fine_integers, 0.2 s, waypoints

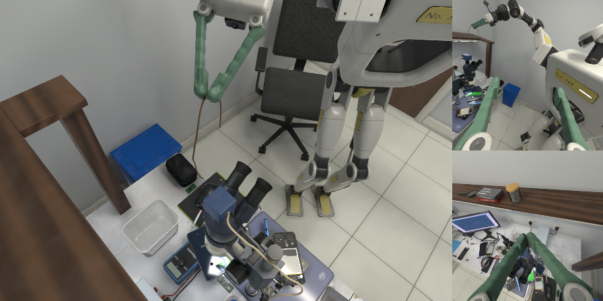R 548 -651 681, 76 -26 -59, -33 -94 0, 0. L 416 48 634, -50 -85 -16, -87 48 12, 124. Camera 857 -642 960, -59 5 -81, 0 100 5
54798,-65133,68068,26391,-4470,13370,26,41593,4820,63401,9799,-14851,6721,12400

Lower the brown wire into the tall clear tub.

54795,-65132,68070,26390,-4471,13368,1,41593,4820,63402,9799,-14851,6721,12400
